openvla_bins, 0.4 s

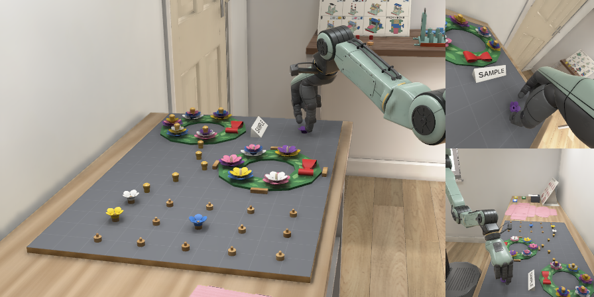R 211 -72 1617, 2 92 38, -28 -36 89, 25, tips 19 25 149, 19 87 151, 8 52 89, -14 48 79. Camera 550, -3 -94 -35

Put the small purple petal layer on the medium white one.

128 135 130 128 130 129 28 128 131 128 129 122 128 128 128 128 128 128 128
